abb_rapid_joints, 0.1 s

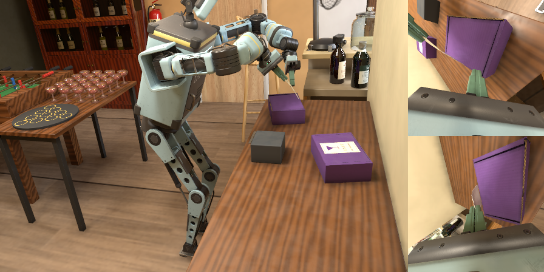R joints 121 28 -93 117 60 -78 -10, 516 -42 180, 62 15 -77, -75 -18 -64, 0. L joints 123 39 -111 98 119 -39 58, 541 76 115, 15 -64 -76, -19 73 -65, 0. Torso joints 456. Base. Camera 702 -1637 675, -32 85 -43, 95 31 -10
T_ROB_R: MoveAbsJ [121.2,27.8,-93.2,116.8,60.3,-78.2,-10.1], vmax, fine, tool0;
T_ROB_R: g_MoveTo 0.0;
T_ROB_L: MoveAbsJ [122.8,39.0,-110.8,97.8,119.4,-39.1,57.9], vmax, fine, tool0;
T_ROB_L: g_MoveTo 0.0;
Set_torso [456.2];
Set_base [0.0,0.0,0.0];

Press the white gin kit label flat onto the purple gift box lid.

T_ROB_R: MoveAbsJ [118.7,28.4,-94.7,118.3,57.1,-77.4,-8.5], vmax, fine, tool0;
T_ROB_L: MoveAbsJ [121.9,31.6,-110.5,93.8,118.5,-37.4,61.3], vmax, fine, tool0;
Set_base [0.1,0.0,0.0];
